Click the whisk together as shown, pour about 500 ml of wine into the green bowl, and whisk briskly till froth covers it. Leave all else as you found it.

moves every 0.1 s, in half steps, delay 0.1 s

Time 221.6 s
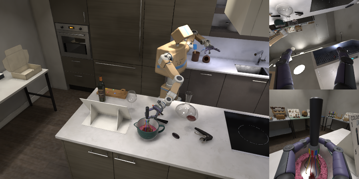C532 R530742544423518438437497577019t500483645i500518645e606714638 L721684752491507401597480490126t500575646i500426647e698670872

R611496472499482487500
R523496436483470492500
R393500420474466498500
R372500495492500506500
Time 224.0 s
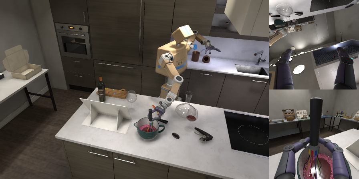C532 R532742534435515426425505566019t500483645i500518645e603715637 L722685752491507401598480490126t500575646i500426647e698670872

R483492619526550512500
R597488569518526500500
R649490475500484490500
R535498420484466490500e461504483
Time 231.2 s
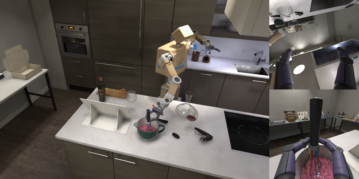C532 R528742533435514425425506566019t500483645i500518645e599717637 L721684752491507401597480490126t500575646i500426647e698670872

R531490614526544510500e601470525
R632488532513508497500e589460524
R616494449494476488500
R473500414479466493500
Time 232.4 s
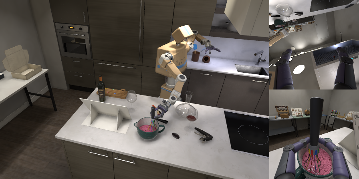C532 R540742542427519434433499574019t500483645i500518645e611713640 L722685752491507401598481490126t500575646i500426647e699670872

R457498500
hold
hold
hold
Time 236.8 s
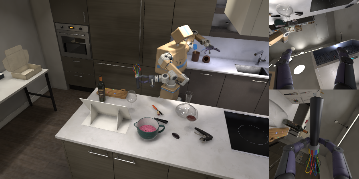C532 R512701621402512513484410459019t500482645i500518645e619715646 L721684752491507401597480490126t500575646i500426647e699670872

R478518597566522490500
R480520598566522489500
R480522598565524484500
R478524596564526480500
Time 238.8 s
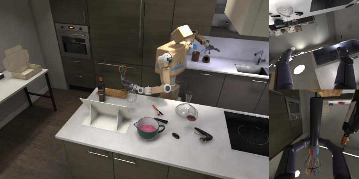C532 R476746688419489558442500419019t500483645i500518645e585752666 L721684752491507401597480490126t500575646i500426647e699670872

hold
R500502500
hold
hold
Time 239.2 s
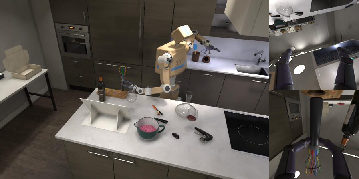C532 R475748688419490558442500419019t500483645i500518645e584752666 L721684752491507401597480490126t500575646i500426647e699670872

hold
hold
hold
hold
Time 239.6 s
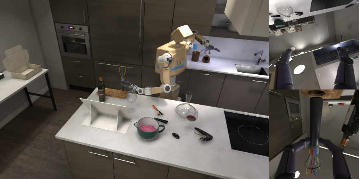C532 R476748688419490558442500419019t500483645i500518645e584752666 L721684752491507401597480490126t500575646i500426647e699670872

hold
R500500502502500500500
R500504502
R498506502502498502500
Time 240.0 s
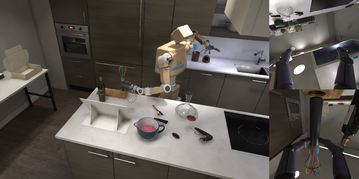C532 R476748688419489558442500419019t500483645i500518645e584752666 L721684752491507401597480490126t500575646i500426647e699670872

R496508501503498503500
R497510503
R498510502
R498510502
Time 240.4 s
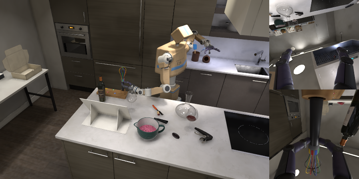C532 R475750688419487557442501418019t500483645i500518645e584753667 L721684752491507401597480490126t500575646i500426647e699670872

R498508502
R500508500
R500508500
R498510502
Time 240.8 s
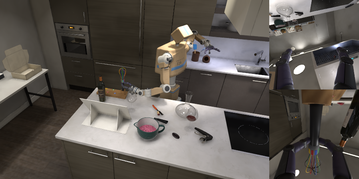C532 R475753688419487557443501418019t500483645i500518645e584753667 L721684752491507401597480490126t500575646i500426647e699670872

R498510502
R498508502
R500508502
R500508502
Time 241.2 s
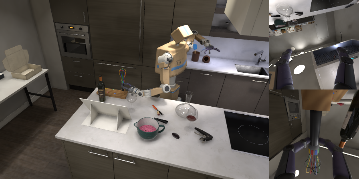C532 R475755688419487557443501418019t500483645i500518645e584753668 L721684752491507401597480490126t500575646i500426647e699670872

R498510502
R498510500
R498508500
R500508502
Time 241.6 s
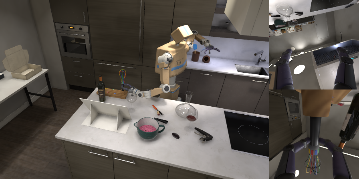C532 R475757688419487557443501418019t500483645i500518645e583753668 L721684752491507401597480490126t500575646i500426647e699670872

R500510502
R498510502
R498508502
R498508502
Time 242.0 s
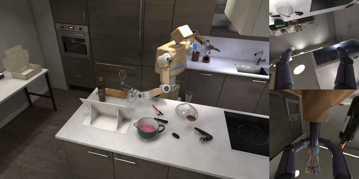C532 R475760688419487557442501418019t500483645i500518645e583753668 L721684752491507401597480490126t500575646i500426647e699670872

R498508502
R498510500
R500510500
R500508502
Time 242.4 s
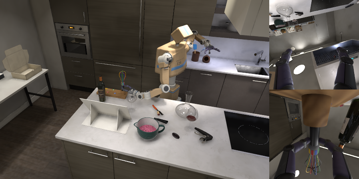C532 R475762688419487557442501418019t500483645i500518645e582753667 L721684752491507401597480490126t500575646i500426647e699670872

R498498500
hold
hold
hold
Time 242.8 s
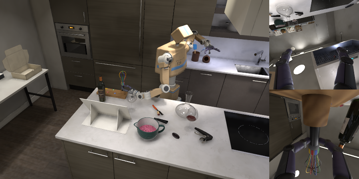C532 R475762688419487557442501418019t500483645i500518645e582753667 L721684752491507401597480490126t500575646i500426647e699670872

hold
hold
Rt500519492i500471486
Rt500502499i500497499
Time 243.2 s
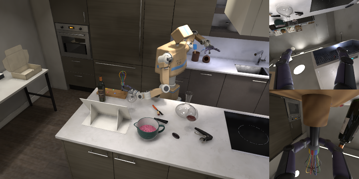C532 R475762688419487557443501418019t500483645i500518645e582753667 L721684752491507401597480490126t500575646i500426647e699670872

Rt500498500i500502500
Rt500497500i500504500
Rt500491500i500509500
Rt500487500i500513500
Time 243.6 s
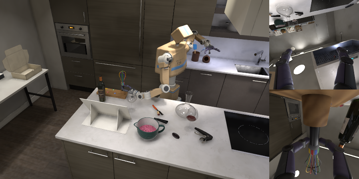C532 R475762688419487557443501418026t500479645i500522646e582753667 L721684752491507401597480490126t500575646i500426647e699670872

Ri500509501
Rt500495501
hold
hold
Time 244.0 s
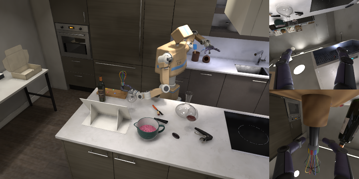C532 R475762688419487557443501418048t500467646i500532647e582753667 L721684752491507401597480490126t500575646i500426647e699670872

R502500498t500496500i500504500
R510500494
R522498486
R534498475
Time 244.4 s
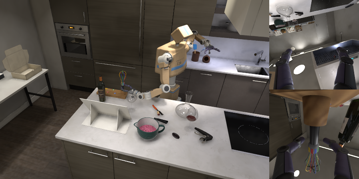C532 R477762687419487557443501418054t500464646i500535647e583753667 L721684752491507401597480490126t500575646i500426647e699670872

R546492468t500490500i500510500
R552478463t500488500i500513500
R554460463i500511500
R554444463
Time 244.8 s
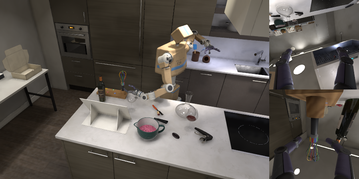C532 R487759680419487557443501418074t500454646i500544647e591751665 L721684752491507401597480490126t500575646i500426647e699670872

R546444470
R532456479
R515474487
R505486495
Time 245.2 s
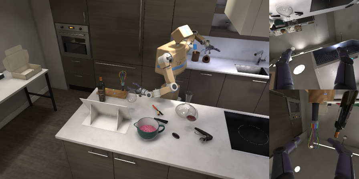C532 R496749674419488557443501418079t500452646i500548647e600747663 L721684752491507401598480490126t500575646i500426647e699670872

hold
hold
hold
hold
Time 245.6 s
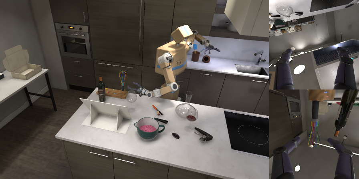C532 R497748673419487557443501418079t500452646i500548647e601747663 L721684752491507401597480490126t500575646i500426647e699670872

hold
R496500501
hold
hold
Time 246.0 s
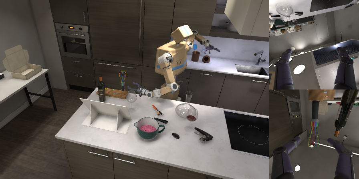C532 R497748673419487557443501418079t500452646i500548647e600747663 L721684752491507401597480490126t500575646i500426647e699670872

hold
hold
hold
hold
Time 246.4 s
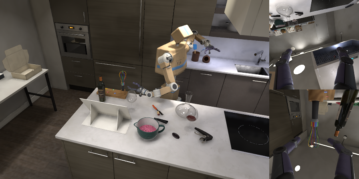C532 R497748673419487557443501418079t500452646i500548647e600747663 L721684752491507401597480490126t500575646i500426647e699670872

hold
hold
hold
hold
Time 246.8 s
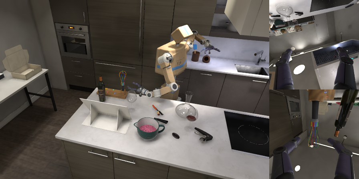C532 R497748673419487557443501418079t500452646i500548647e600747663 L721684752491507401597480490126t500575646i500426647e699670872

hold
hold
hold
hold
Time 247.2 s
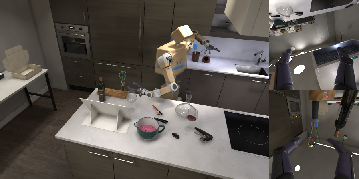C532 R497748673419487557443501418079t500452646i500548647e600747663 L721684752491507401597480490126t500575646i500426647e699670872

hold
hold
hold
hold
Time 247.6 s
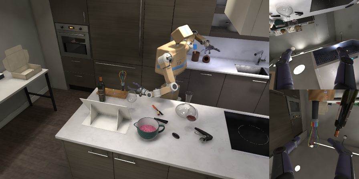C532 R497748673419487557443501418079t500452646i500548647e600747663 L721684752491507401597480490126t500575646i500426647e699670872

done
